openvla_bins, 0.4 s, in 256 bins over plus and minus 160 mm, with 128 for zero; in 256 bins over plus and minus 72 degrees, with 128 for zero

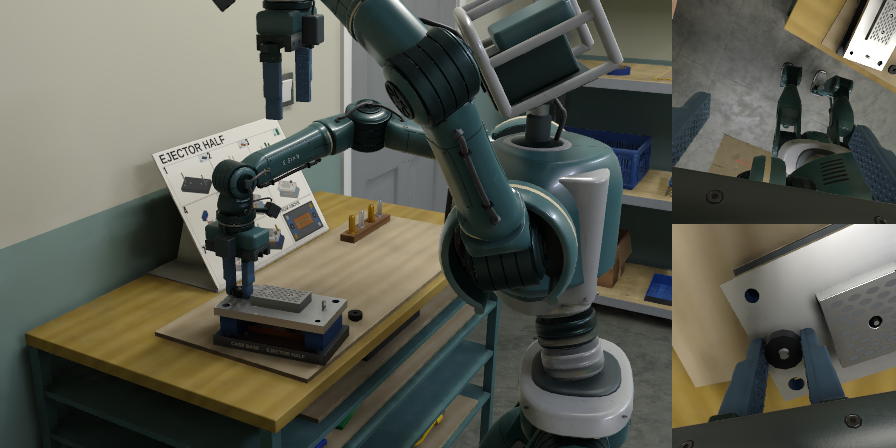R -175 119 1498, 0 94 34, 86 17 -49, 27. L -62 -164 1104, 0 94 34, 27 -33 91, 110. Base. Camera 713, 0 -94 -34

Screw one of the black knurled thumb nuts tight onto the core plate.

128 128 128 128 206 156 39 128 128 128 128 128 128 255 128 128 128
